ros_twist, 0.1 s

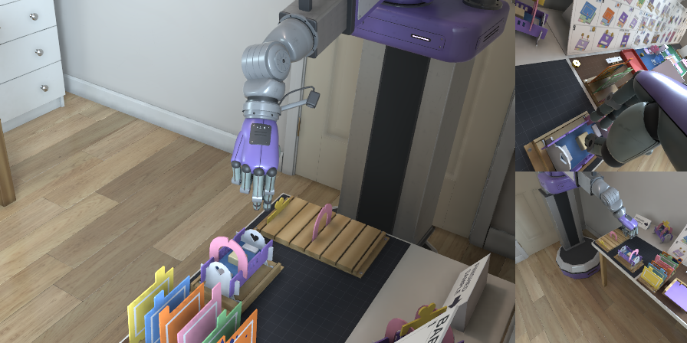R 700 83 885, -1 -2 -100, 85 53 -2, 15, tips 15 33 122, 23 63 123, 6 63 123, -9 31 78, -18 32 70. Camera 1427 553 1494, -70 -47 -54, -58 81 5

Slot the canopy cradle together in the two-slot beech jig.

twist: {linear: {x: -0.224, y: 0.043, z: -0.021}, angular: {x: -0.01, y: -0.01, z: 1.38}}
gripper: {position: 0.015}
thumb: {thumb_x: 0.000, thumb_y: 0.000, thumb_z: 0.000}
index: {index_x: 0.000, index_y: 0.000, index_z: 0.000}
middle: {middle_x: 0.000, middle_y: 0.000, middle_z: 0.000}
ring: {ring_x: 0.000, ring_y: 0.000, ring_z: 0.000}
little: {little_x: 0.000, little_y: 0.000, little_z: 0.000}
